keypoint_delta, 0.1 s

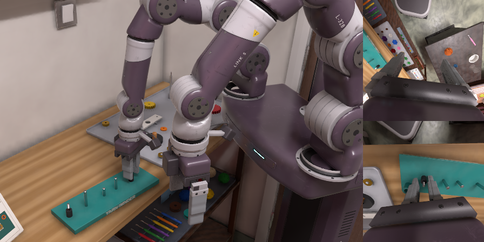R -115 693 931, 0 100 0, -42 0 -91, 25. L 32 510 599, 0 100 0, 36 0 -93, 94. Base. Camera 743, 2 48 87, 100 -5 0

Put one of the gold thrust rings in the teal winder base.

R509467515501499500501500500 L501500500499500500499500500 B500500500
